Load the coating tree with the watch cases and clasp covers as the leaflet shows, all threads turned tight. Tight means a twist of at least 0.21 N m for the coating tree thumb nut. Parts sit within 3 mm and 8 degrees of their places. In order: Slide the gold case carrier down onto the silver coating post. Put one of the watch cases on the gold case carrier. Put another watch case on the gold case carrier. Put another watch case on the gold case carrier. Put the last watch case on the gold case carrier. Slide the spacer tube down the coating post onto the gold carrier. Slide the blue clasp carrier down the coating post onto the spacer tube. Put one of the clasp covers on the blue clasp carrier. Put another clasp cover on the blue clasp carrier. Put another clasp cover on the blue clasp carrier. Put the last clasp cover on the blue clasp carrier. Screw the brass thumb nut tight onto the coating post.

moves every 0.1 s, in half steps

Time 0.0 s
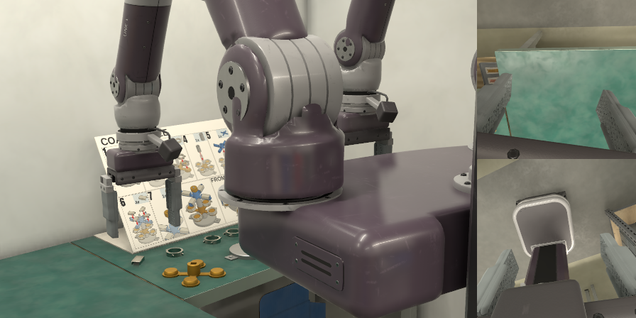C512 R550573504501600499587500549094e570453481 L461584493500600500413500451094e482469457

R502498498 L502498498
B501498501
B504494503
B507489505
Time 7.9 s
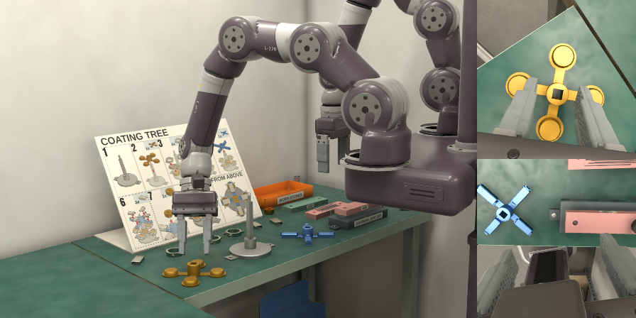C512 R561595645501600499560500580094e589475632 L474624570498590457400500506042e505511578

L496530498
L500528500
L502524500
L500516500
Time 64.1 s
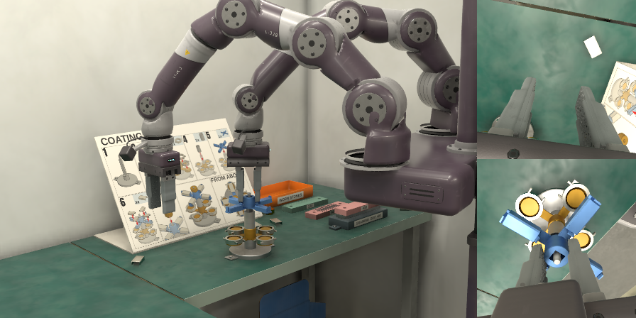C512 R506604603500600500600500494027e560502610 L456602586500600500436500577046e505498566

R502512500
R502508500
hold
R502498500
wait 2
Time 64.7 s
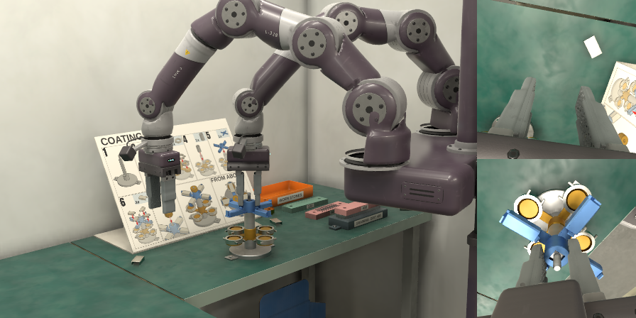C512 R506606603500600500600500494027e559504610 L456602586500600500436500577046e505498566

R502498500500498500510
hold
hold
hold
R502494500
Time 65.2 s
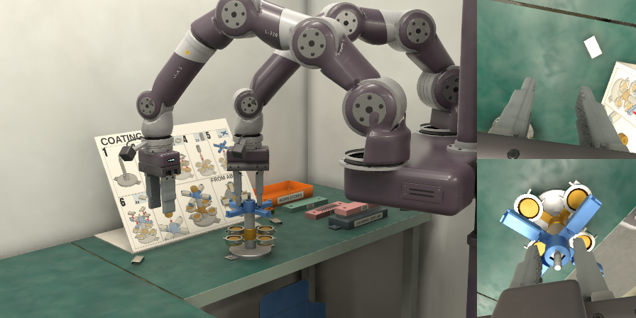C512 R506606603500600500600500494037e559504610 L456602586500600500436500577046e505498566

R502484500
R504470502
R504452504
R505446510500498500500
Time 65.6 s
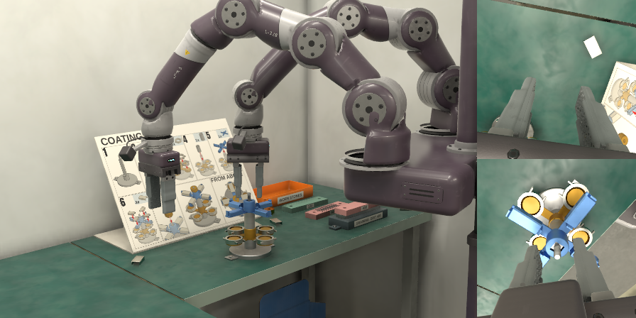C512 R506600603500600500600500494037e561500610 L456602586500600500436500577046e505498566

R505454522500494500500
R507474540500486500495
R508502556500480500500
R509532570500478500500
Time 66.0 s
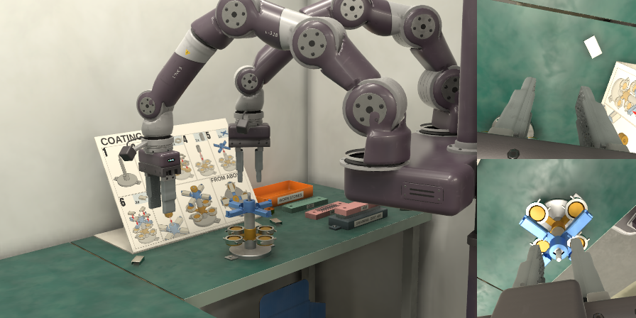C512 R507594611500600500600500504032e564496614 L456602586500600500436500577046e505498566

R511558581500474500500
R512570587502470500500
R510574590502470500500
R512574587502470500500
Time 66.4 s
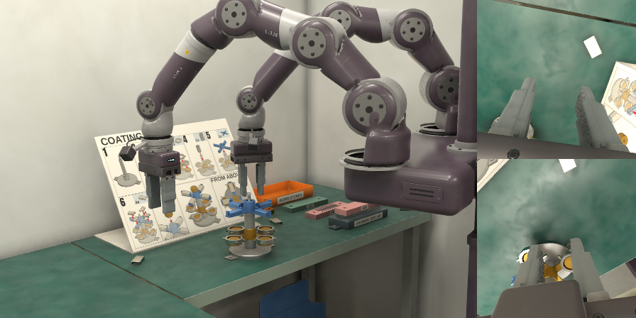C512 R508609630501600499597500525032e559504625 L456602586500600500436500577046e505498566

R512570585502472500500
R509562576502474502500
R508552564502478502500
R507536546502486502500
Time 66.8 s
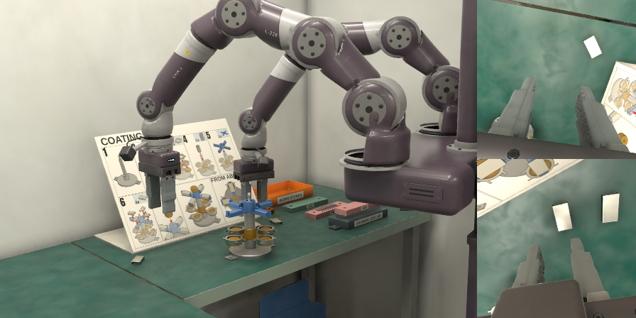C512 R510623646501600499590500544032e556515635 L456602586500600500436500577046e505498566

R506522530500490502500
R503510516
R502504506502498500500
hold
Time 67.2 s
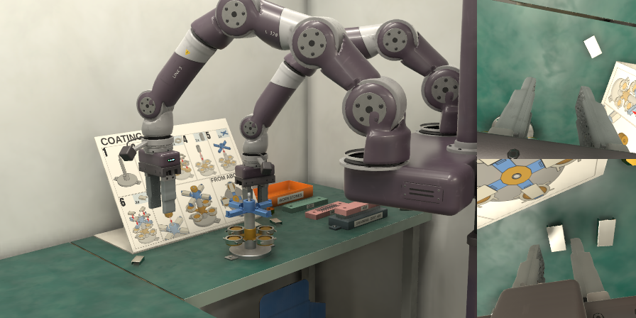C512 R511627651500600500588500548032e556518637 L456602586500600500436500577046e505498566

hold
hold
R502504500500502500500
R502512502
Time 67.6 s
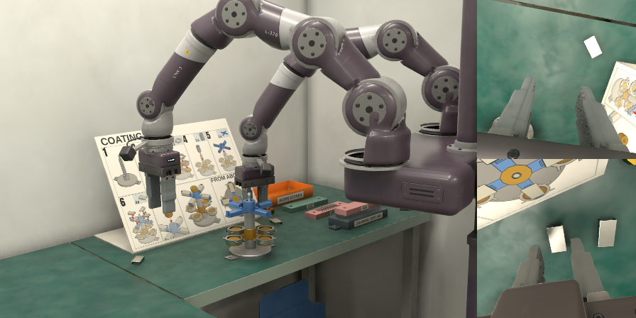C512 R510628651501600500588499548032e555518637 L456602586500600500436500577046e505498566

R502520502500502500500
R502524502500504502500
R502522502
R502518500500500500500
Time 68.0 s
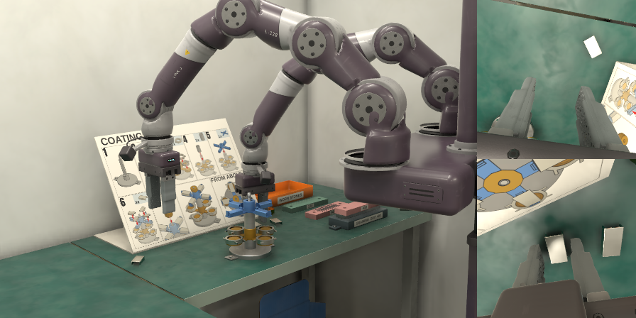C512 R510633651500600500589500546032e554522638 L456602586500600500436500577046e505498566

R502512500
R502508500
hold
hold
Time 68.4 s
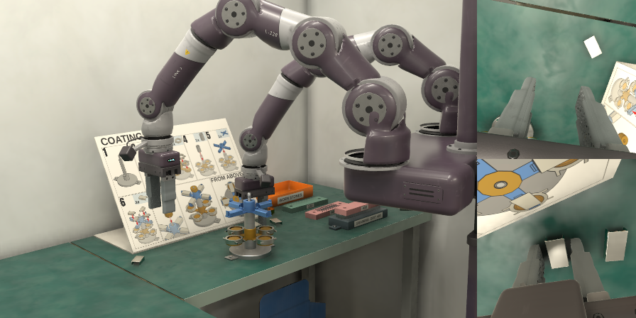C512 R510635651500600500589500546032e554524638 L456602586500600500436500577046e505498566

R502498500500500500468
hold
hold
hold
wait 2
